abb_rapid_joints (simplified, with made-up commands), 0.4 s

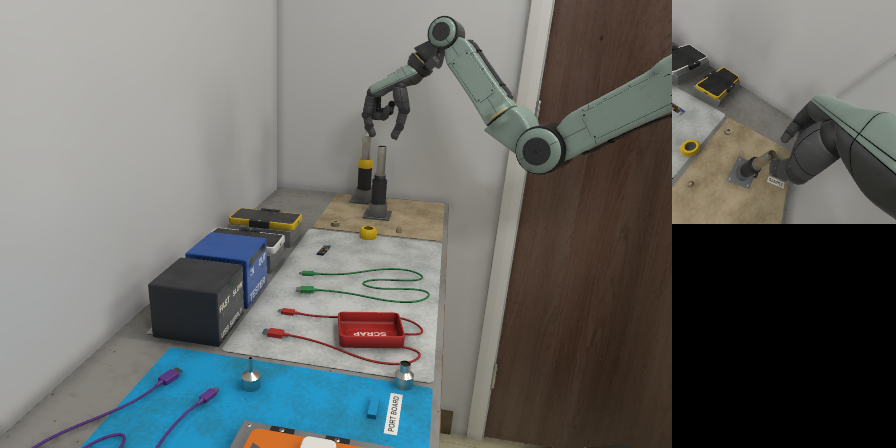R joints 21 46 89 15 -100 -17, 752 -188 219, 1 0 -100, 100 5 1, 21, tips 20 28 149, 20 84 150, 8 53 89, -13 48 80. Torso joints 571. Camera 408 1090 461, 32 -88 -35, -94 -35 4
MoveAbsJ [21.3,46.2,89.2,14.8,-99.9,-17.1], v10, fine, tool0;
g_MoveTo 20.8;
Set_thumb [19.6,28.3,148.6];
Set_index [19.9,83.7,149.9];
Set_middle [8.4,52.7,88.8];
Set_ring [-13.4,48.4,79.7];
Set_torso [571.0];

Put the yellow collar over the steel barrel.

MoveAbsJ [21.4,46.3,89.2,14.8,-99.9,-17.1], v10, fine, tool0;
g_MoveTo 42.9;
Set_thumb [19.6,8.6,150.7];
Set_index [21.4,104.0,152.0];
Set_middle [6.8,61.7,120.1];
Set_ring [-13.4,48.5,79.8];
